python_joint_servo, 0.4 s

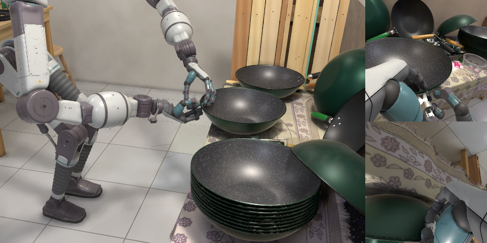R joints 39 27 -57 97 -70 -25 -61, 659 29 633, 88 22 42, 27 50 -82, 2, tips 24 42 133, 27 75 135, 9 54 93. L joints 78 53 -87 108 35 -20 80, 621 62 648, -14 -62 -77, -98 18 3, 71, tips 27 -27 153, 30 -116 154, 6 -121 154. Torso joints 394. Base. Camera 923 -1478 1347, -20 87 -46, 97 23 2
right.servo_j([0.682, 0.467, -1.003, 1.685, -1.223, -0.440, -1.063])
right.gripper.move(0.002)
right.move_thumb(0.024, 0.042, 0.133)
right.move_index(0.027, 0.075, 0.135)
right.move_middle(0.009, 0.054, 0.093)
left.servo_j([1.367, 0.932, -1.521, 1.883, 0.607, -0.356, 1.405])
left.gripper.move(0.071)
left.move_thumb(0.027, -0.027, 0.153)
left.move_index(0.030, -0.116, 0.154)
left.move_middle(0.006, -0.121, 0.154)
torso.move(0.394)
base.move(0.000, 0.000, 0.000)

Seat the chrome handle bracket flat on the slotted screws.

right.servo_j([0.670, 0.449, -0.990, 1.658, -1.347, -0.434, -0.978])
right.move_thumb(0.025, 0.042, 0.133)
left.servo_j([1.368, 0.931, -1.523, 1.882, 0.609, -0.355, 1.404])
left.gripper.move(0.055)
left.move_thumb(0.027, -0.031, 0.153)
left.move_index(0.029, -0.112, 0.154)
left.move_middle(0.006, -0.121, 0.155)
